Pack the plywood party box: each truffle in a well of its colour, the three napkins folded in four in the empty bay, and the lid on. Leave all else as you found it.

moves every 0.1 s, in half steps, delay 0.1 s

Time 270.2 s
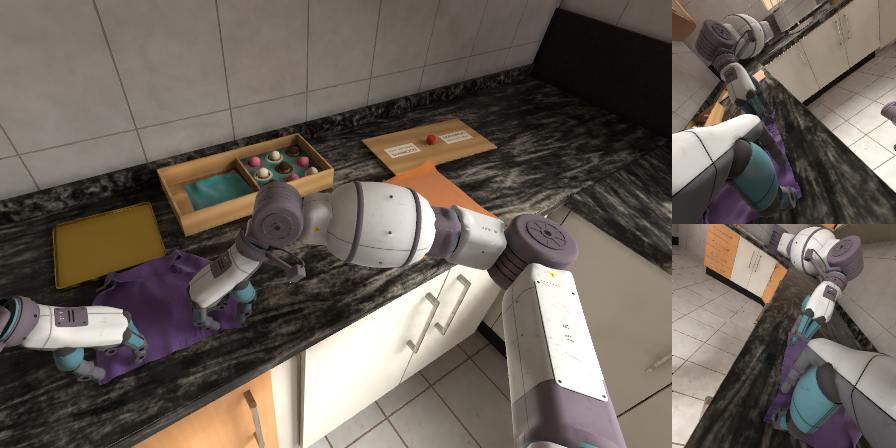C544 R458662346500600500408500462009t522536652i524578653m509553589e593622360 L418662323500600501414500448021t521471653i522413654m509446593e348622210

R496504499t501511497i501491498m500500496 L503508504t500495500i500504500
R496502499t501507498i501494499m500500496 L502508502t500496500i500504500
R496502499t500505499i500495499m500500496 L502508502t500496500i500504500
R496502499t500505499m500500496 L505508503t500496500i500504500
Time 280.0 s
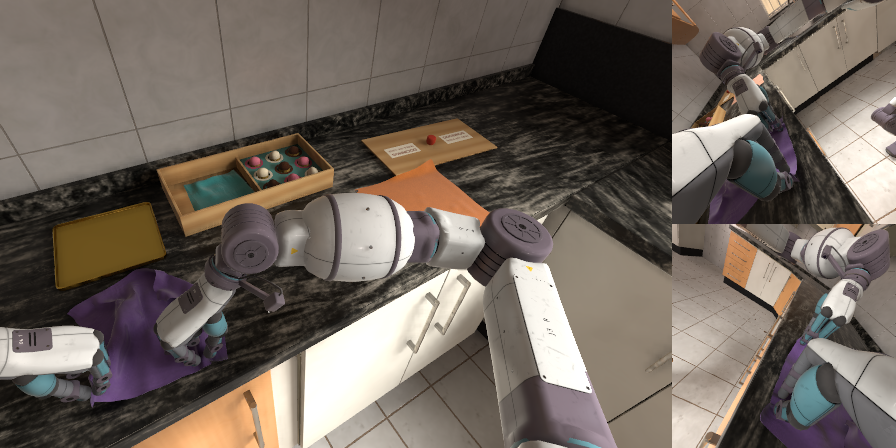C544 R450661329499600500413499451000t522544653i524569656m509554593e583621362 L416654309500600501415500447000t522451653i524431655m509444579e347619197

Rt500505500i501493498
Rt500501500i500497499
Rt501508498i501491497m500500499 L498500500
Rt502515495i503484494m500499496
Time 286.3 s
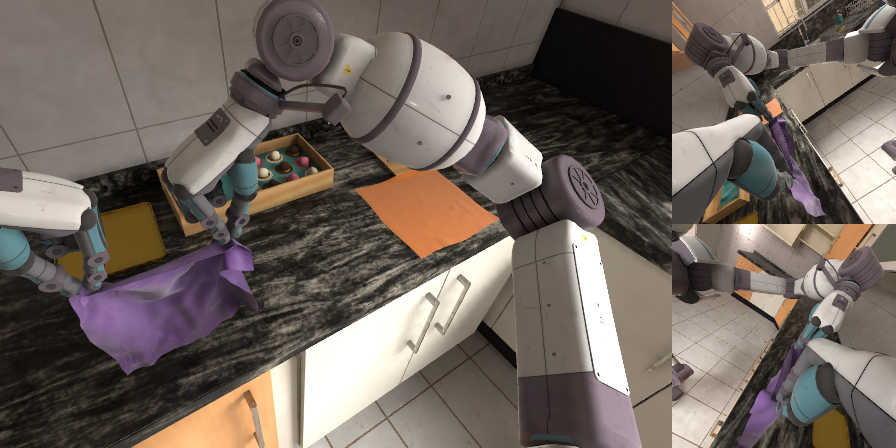C544 R468592338500600500415500447000t521546654i526562654m509556578e586591359 L432593316500600501415500447000t522451653i524431655m509444579e353592223

hold
hold
hold
hold
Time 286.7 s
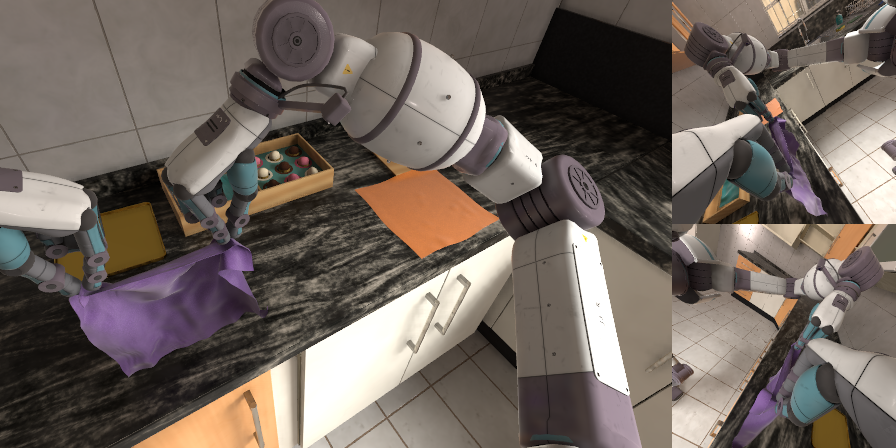C544 R468592338500600500415500447000t521546654i526562654m509556578e586591359 L432593316500600501415500447000t522451653i524431655m509444579e353592223

hold
hold
hold
hold
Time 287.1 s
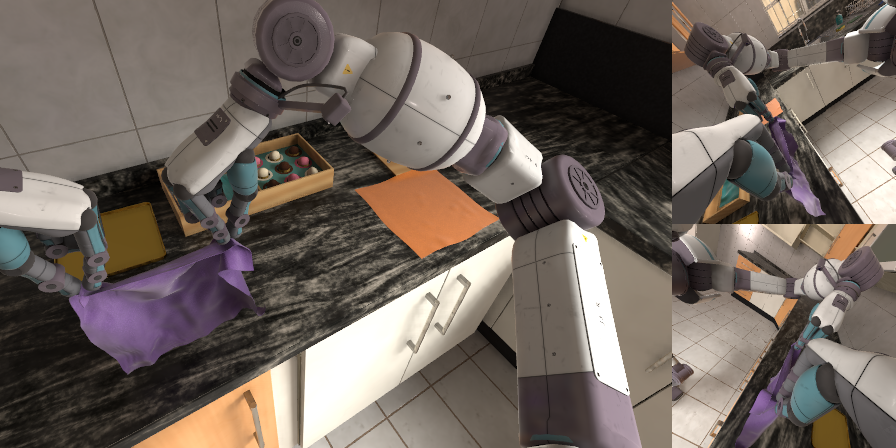C544 R468592338500600500415500447000t521546654i526562654m509556578e586591359 L432593316500600501415500447000t522451653i524431655m509444579e353592223

hold
hold
hold
hold
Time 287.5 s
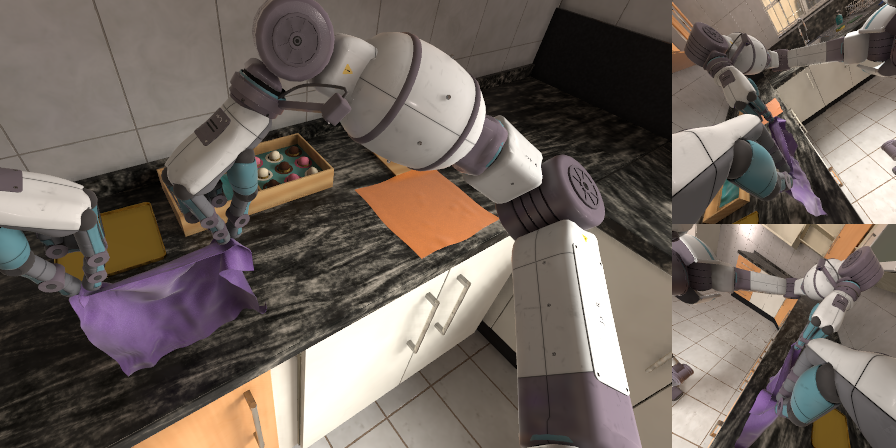C544 R468592338500600500415500447000t521546654i526562654m509556578e586591359 L432593316500600501415500447000t522451653i524431655m509444579e353592223

hold
hold
hold
hold
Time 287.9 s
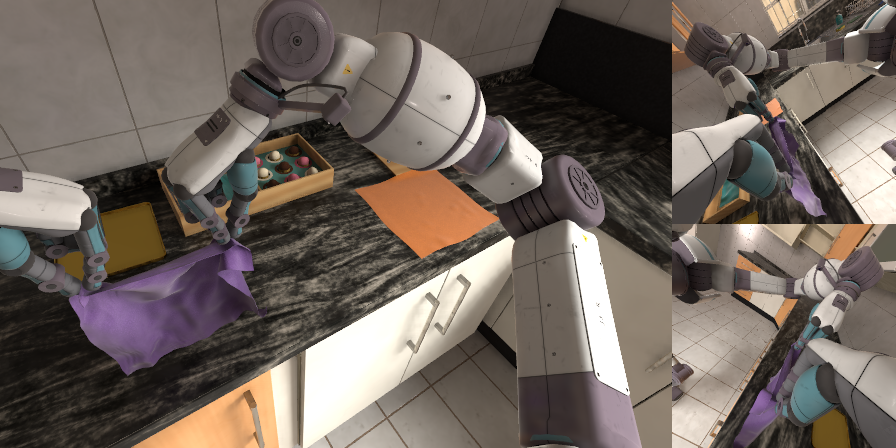C544 R468592338500600500415500447000t521546654i526562654m509556578e586591359 L432593316500600501415500447000t522451653i524431655m509444579e353592223

hold
hold
R500512502 L498512500
R499524506 L495524503
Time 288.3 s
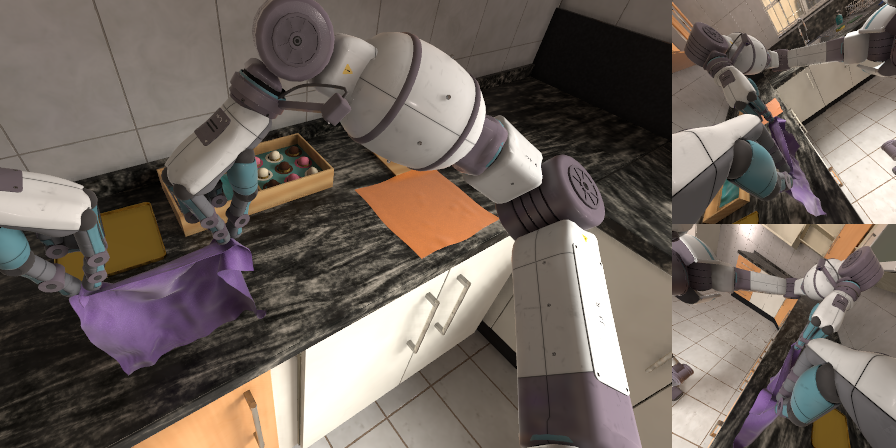C544 R468592338500600500415500447000t521546654i526562654m509556578e586591359 L432593316500600501415500447000t522451653i524431655m509444579e353592223

R492534520 L487534515
R482538532 L480538531
R475540540 L475540540
R473540540 L473540540
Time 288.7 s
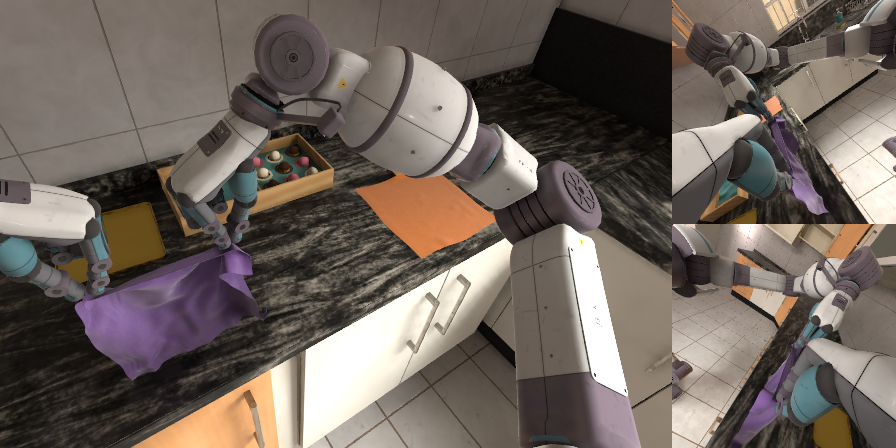C544 R466599342500600500415500447000t521546654i526562654m509556578e586594360 L430600319500600501415500447000t522451653i524431655m509444579e352595223

R475538538 L475538538e500516510
R477540537 L477538537e502510512
R477540537 L477538537
R477540537 L475540538
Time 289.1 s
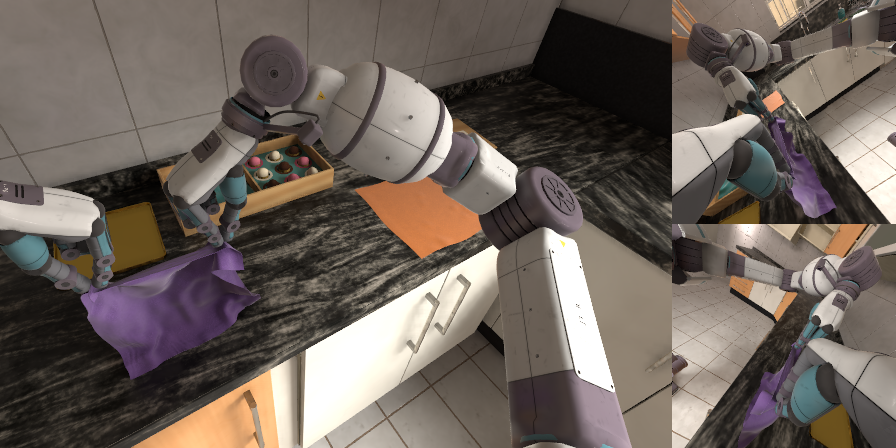C544 R461607350500600500415500447000t521546654i526562654m509556578e582599361 L425608327500600500415500447000t522451653i524431655m509444579e352599226

R477540537 L475540538
R477538537 L475540538
R475538538 L477540537
R475540538 L475540538e503514514
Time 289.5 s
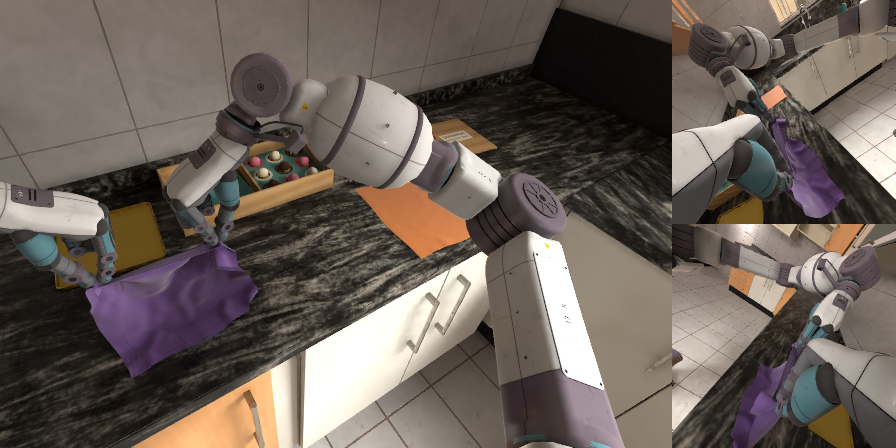C544 R456616358500600500415500447000t521546654i526562654m509556578e579603362 L419617335500600500415500447000t522451653i524431655m509444579e353604229

R477540539e482512504 L475540538e505508517
R477540539 L475538538
R477538537 L477538537
R476544535 L477542537
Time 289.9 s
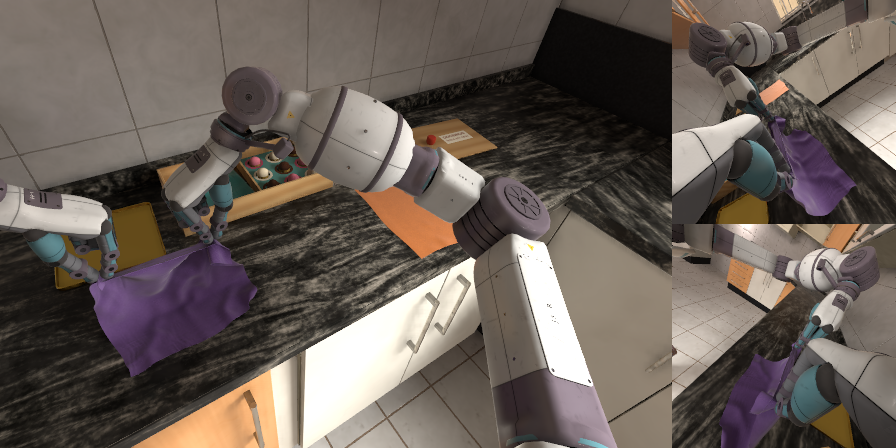C544 R450624367500600500415500447000t521546654i526562654m509556578e574606363 L414625344500600500415500447000t522451653i524431655m509444579e354606233

R478534535 L478534535
R481528528 L483530528
R487520519 L488520521
R493514514 L491514514
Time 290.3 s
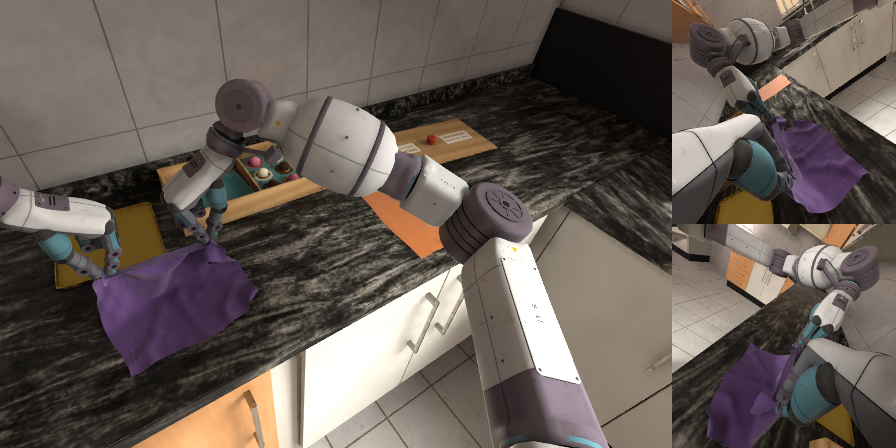C544 R446632374500600500415500447000t521546654i526562654m509556578e569610364 L410633351500600500415500447000t522451653i524431655m509444579e355611237

hold
R498502502
L500500500
hold
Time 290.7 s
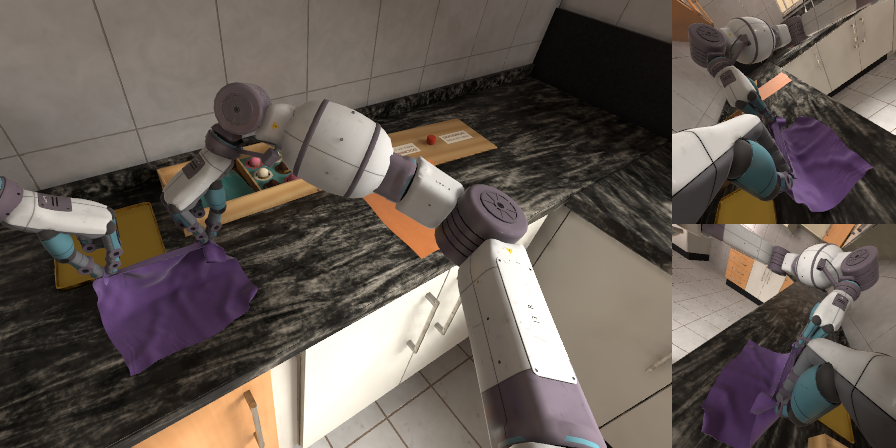C544 R445634376500600500415500447000t521546654i526562654m509556578e568611364 L409635353500600500415500447000t522451653i524431655m509444579e356612238

hold
hold
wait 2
R505504493 L507504493500498500500
R511510485500498500500 L513508485e495498487
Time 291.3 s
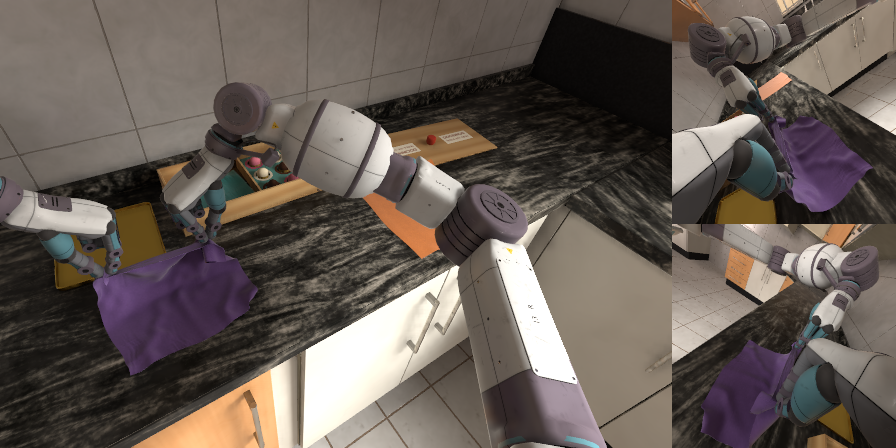C544 R445634376500600500415500447000t521546654i526562654m509556578e568611364 L409635353500600501415500447000t522451653i524431655m509444579e356612238

R520516480500496500500 L522514475500498500500e491500477
R527518474 L528516468500496500500e491504475
R529522470498496500500 L530522466e491508475
R527520470 L530520466500496500500
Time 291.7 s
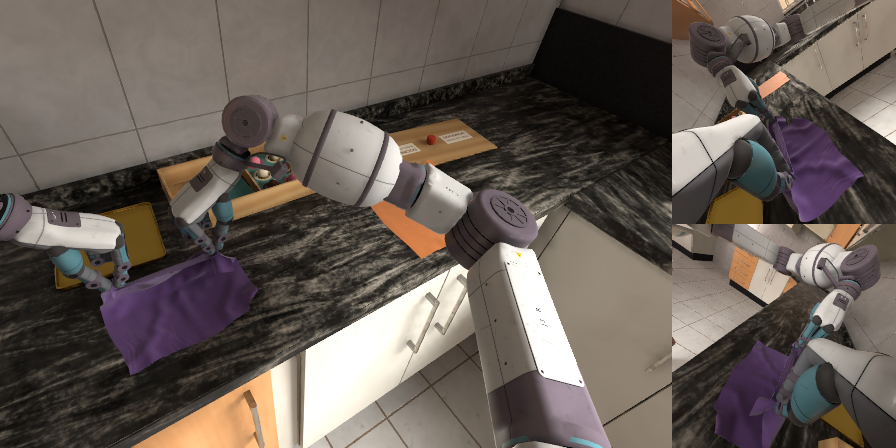C544 R449638371500600500416500445000t521546654i526562654m509556578e573612364 L414638347500600500417500445000t522451653i524431655m509444579e354612234

R525524473500496500500 L530522466
R525524473500496500500 L528522468500496498500
R523528473500496498500 L527526470500496498500
R520532476500496498500 L525532471
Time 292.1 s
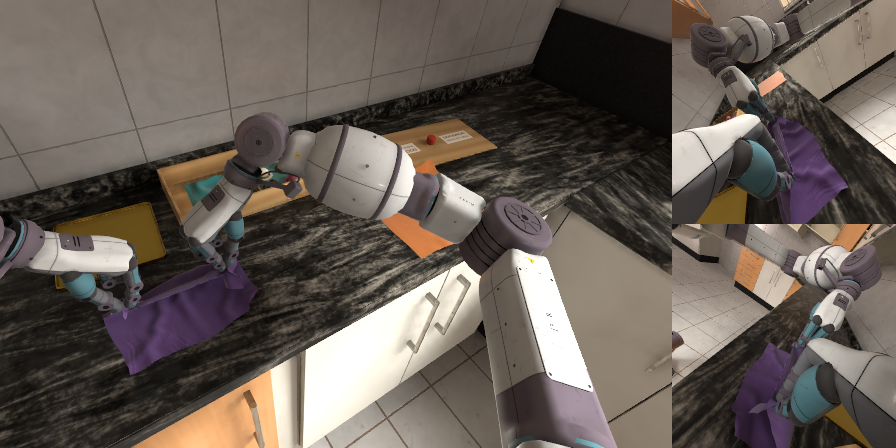C544 R455643364500600500418500443000t521546654i526562654m509556578e580615363 L420643340500600501418500442000t522451653i524431655m509444579e352614228

R518534480498496500500 L521534473500496500500e493508477
R516536480498496500500 L520538476e493506477
R516536478500496500500 L520538478500496500500
R516534480500496500500 L518538476
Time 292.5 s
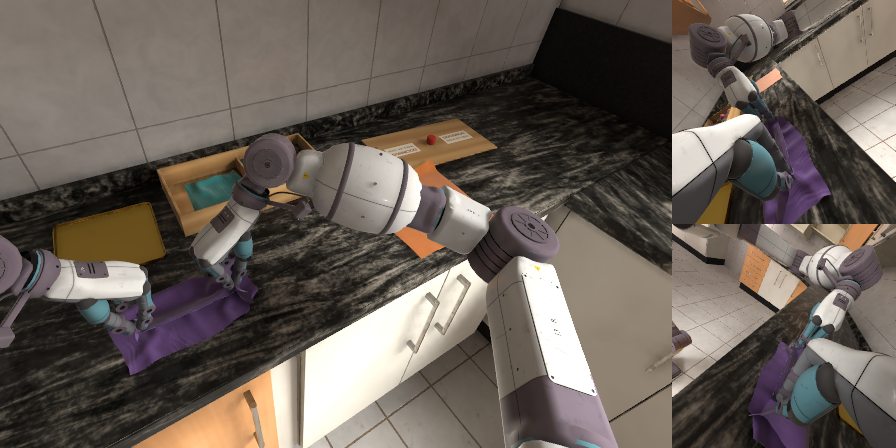C544 R458650360500600500420500440000t521546654i526562654m509556578e584620362 L424651334499600501420500440000t522451653i524431655m509444579e351616224

R515534481 L516534478500498498500
R511528485498498500500e515508495 L515528483500498498500
R508520490500498500500 L512520487500498500500
R507514493500498498500 L508516490500498500500
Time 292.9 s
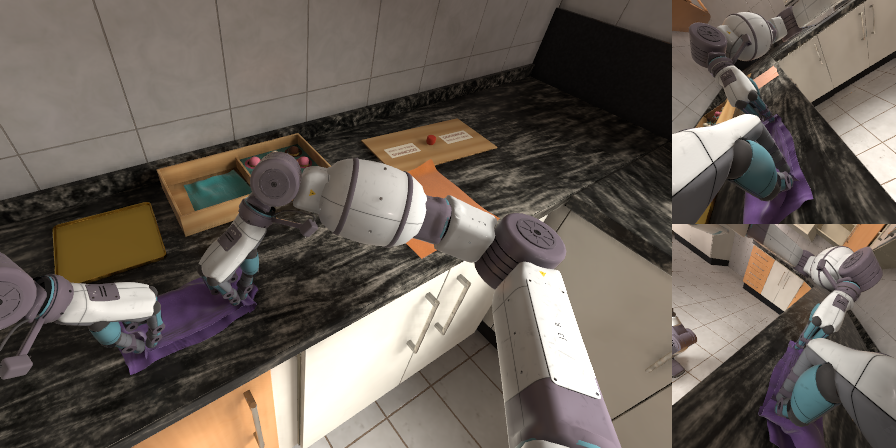C544 R461657356500600500421500439000t521546654i526562654m509556578e588622361 L428657330500600501421500439000t522451653i524431655m509444579e350619220

hold
hold
R500500500
hold
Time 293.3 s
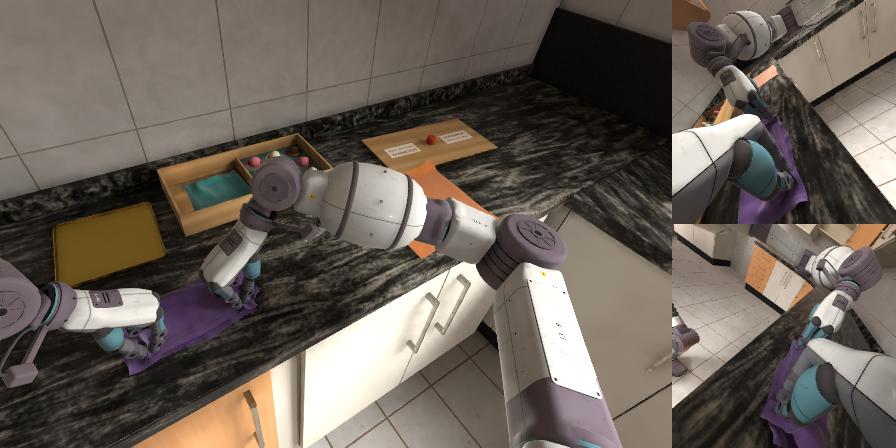C544 R462658355500600500421500438000t521546654i526562654m509556578e589623360 L429659329500600500421500438000t522451653i524431655m509444579e350620219

R502502500
R500506500 L500506500
R500512500 L500512500
R500514500 L500516500
R500512500 L500514500
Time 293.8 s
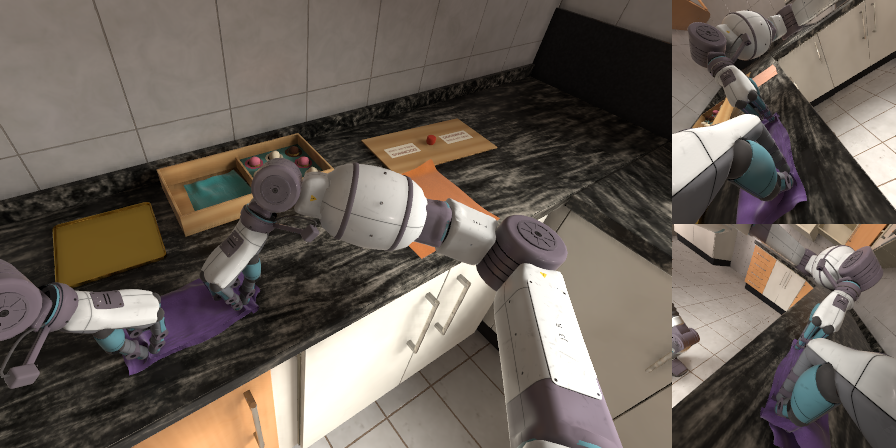C544 R462659355500600500421500438000t521546654i526562654m509556578e589623360 L429660329500600500421500438000t522451653i524431655m509444579e350620219

R500508500
hold
L500502500
hold
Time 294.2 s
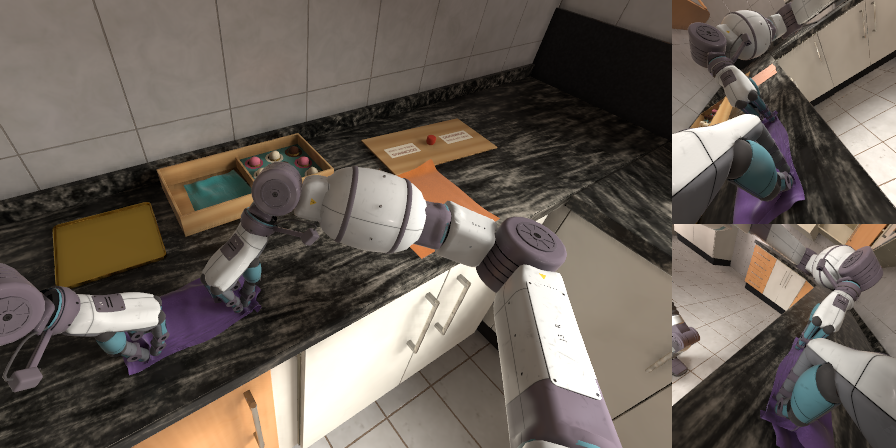C544 R462661355500600500421500438000t521546654i526562654m509556578e589624360 L429662329500600501421501438000t522451653i524431655m509444579e350621219

hold
R500502502 L498502498t502483494
R503502504t502511496i501492497m500499503 L495502497t501492496i502509496m500500502
R505502505t501495499i498511501m500498509 L495502497t500508499i499493499m500501504
R505502505t501484500i497523501m500499508 L495502497t500519500i498483500m500501512
R505502505t501481501i497524502m500498510 Lt499521501i497480501m500501507
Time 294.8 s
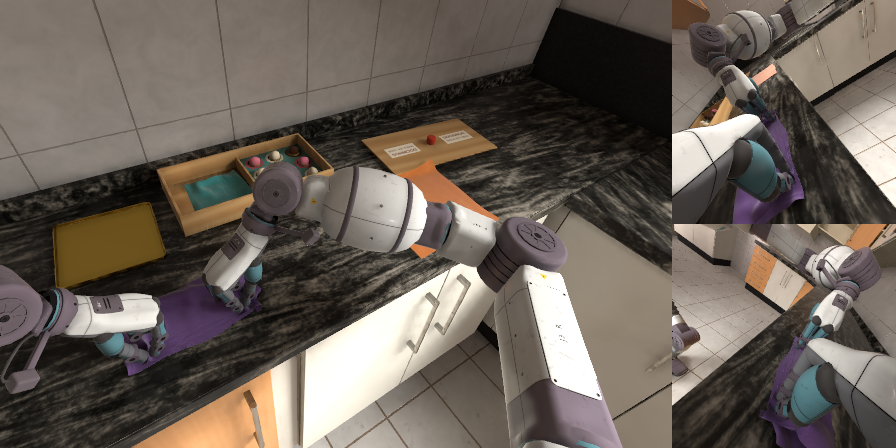C544 R463661356501600500421500438000t521548653i525562654m509555582e590624360 L428662329500600501421501438000t522452652i525431654m509444581e350621218

R505500503i497520500m500500507 L495500497i498483501
R503500504t500490500i499513499m500499504 L495500497t500506500i499489500m500500503
R503500504t500493500i499510499m500501502 L495502497i499493499
R503500504i500503500 L495502497i499496500
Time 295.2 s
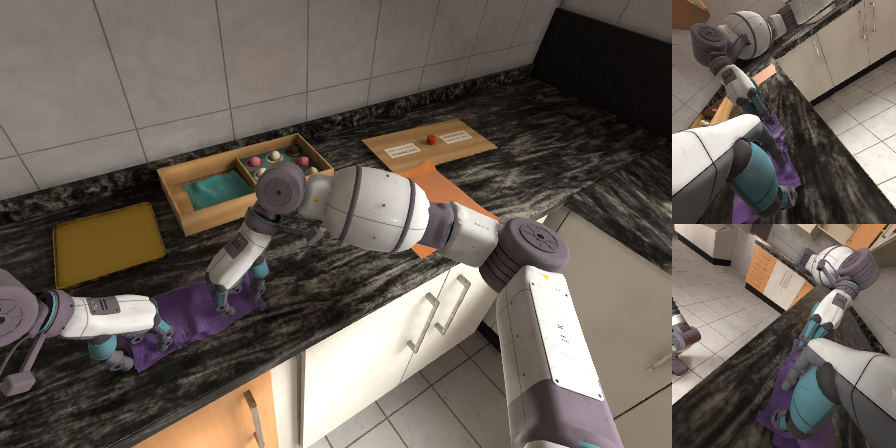C544 R464661357500600500421500438020t522530653i522587655m509554592e590624360 L427662328500600501421501438023t521471653i522411655m509445588e349621217

R505500503i500497500 L495500497i499499500m500500502
R505500503t500508499 L495500497i500501500m500500502
R505500503t501516497i501490498m500500497 L495500497i500503500
R505500505t501522496i502485497m500499496 L495500497i500503500
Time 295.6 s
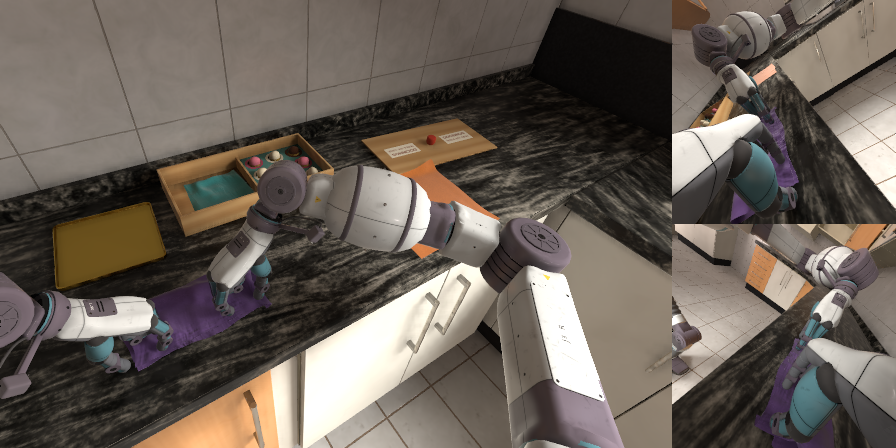C544 R464661357500600500421500438024t521527653i522589655m509554593e591624360 L426662327500600501421501438025t521472653i522407654m509446592e349621216

L495500497i500504500
R505500503t500507499i500495499m500500496 Li500504500
R505500503t499483504i498511503m500500503 L498500498
Rt499481504i498512503m500500503 L498500498i500503500
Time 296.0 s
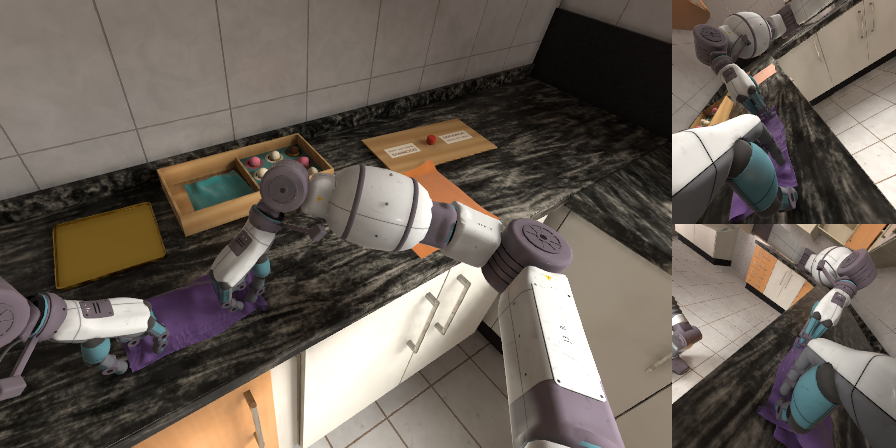C544 R465661358500600500421500438000t522547650i524575652m509553588e592624359 L425662327500600501421501438023t521472653i522411654m509446593e349621215

Rm499501504
Rm499501502
Rt500498500
Rm500500501
